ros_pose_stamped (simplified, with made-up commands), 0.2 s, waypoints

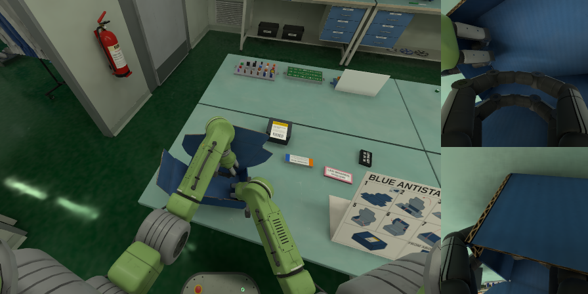R 468 -93 853, 45 7 -89, 0 100 9, 6, tips 17 -14 130, 18 8 124, -18 3 118, -18 -18 131. L 507 -15 944, 5 -7 -100, 36 93 -5, 0, tips 18 5 130, 18 -5 130, -18 -4 130, -18 7 130. Base. Head 0 52. Camera 108 -1 1610, 62 0 -79, 0 -100 0
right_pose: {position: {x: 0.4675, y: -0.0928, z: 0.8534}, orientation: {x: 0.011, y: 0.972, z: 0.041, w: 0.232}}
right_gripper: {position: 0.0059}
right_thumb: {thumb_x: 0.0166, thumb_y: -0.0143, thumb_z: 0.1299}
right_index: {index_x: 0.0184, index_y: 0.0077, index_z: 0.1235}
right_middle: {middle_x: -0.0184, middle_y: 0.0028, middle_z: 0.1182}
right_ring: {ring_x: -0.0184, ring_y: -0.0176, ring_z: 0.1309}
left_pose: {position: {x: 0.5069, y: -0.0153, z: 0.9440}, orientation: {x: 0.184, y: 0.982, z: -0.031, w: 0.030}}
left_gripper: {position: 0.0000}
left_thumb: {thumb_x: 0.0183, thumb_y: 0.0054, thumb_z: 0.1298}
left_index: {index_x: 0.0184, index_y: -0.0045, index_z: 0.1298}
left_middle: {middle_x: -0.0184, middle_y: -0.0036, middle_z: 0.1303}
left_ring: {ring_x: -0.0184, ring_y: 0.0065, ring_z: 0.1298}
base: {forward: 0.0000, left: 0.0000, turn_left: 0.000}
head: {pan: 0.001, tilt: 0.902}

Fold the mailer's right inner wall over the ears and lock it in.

right_pose: {position: {x: 0.4673, y: -0.0940, z: 0.8519}, orientation: {x: 0.004, y: 0.971, z: 0.037, w: 0.235}}
right_gripper: {position: 0.0000}
right_thumb: {thumb_x: 0.0181, thumb_y: 0.0037, thumb_z: 0.1160}
right_index: {index_x: 0.0184, index_y: -0.0084, index_z: 0.1140}
right_middle: {middle_x: -0.0184, middle_y: -0.0124, middle_z: 0.1141}
right_ring: {ring_x: -0.0184, ring_y: 0.0084, ring_z: 0.1119}
left_pose: {position: {x: 0.5078, y: -0.0217, z: 0.9434}, orientation: {x: 0.188, y: 0.981, z: -0.033, w: 0.030}}
left_thumb: {thumb_x: 0.0183, thumb_y: -0.0037, thumb_z: 0.1228}
left_index: {index_x: 0.0184, index_y: 0.0105, index_z: 0.1188}
left_middle: {middle_x: -0.0184, middle_y: 0.0114, middle_z: 0.1183}
left_ring: {ring_x: -0.0184, ring_y: -0.0085, ring_z: 0.1188}
base: {forward: 0.0007, left: 0.0001, turn_left: 0.000}
head: {pan: 0.003, tilt: 0.902}
